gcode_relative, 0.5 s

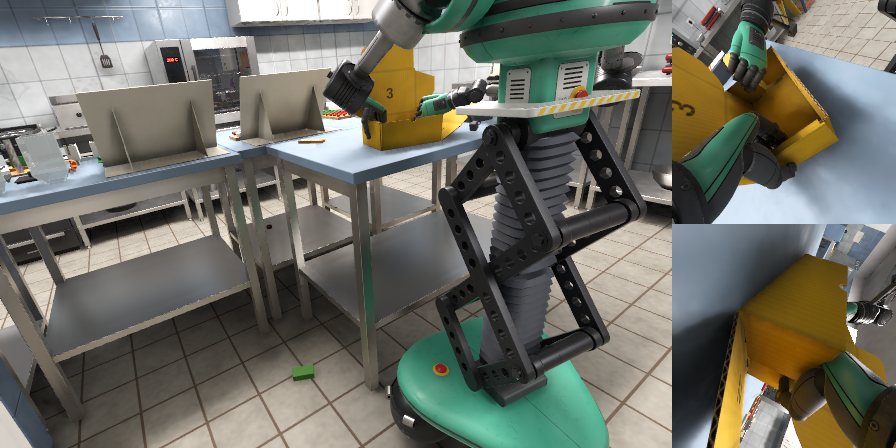R 543 -113 924, 92 -14 -35, 13 99 -7, 0, tips 17 37 106, 19 51 109, 7 45 62, -10 43 56, -22 42 51. L 522 92 899, 2 9 -100, 7 99 9, 20, tips 15 -27 124, 21 -62 125, 4 -62 125, -12 -64 121, -27 -60 109. Base. Camera -559 660 1117, 86 -32 -40, -38 -92 -9

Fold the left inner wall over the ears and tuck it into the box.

T1 G91 G1 X-0.3 Y0.2 Z-0.2 A0.0 B0.0 C0.0 S0.1
T2 G91 G1 X1.1 Y3.8 Z-1.9 A-12.6 B0.9 C-1.6 S1.9
T2 M100 (thumb) 0.8 -4.3 -1.9
T2 M100 (index) -0.6 4.2 -1.5
T2 M100 (middle) 0.8 3.0 -0.7
T2 M100 (ring) 0.5 1.1 -0.5
T2 M100 (little) -0.1 1.2 0.0
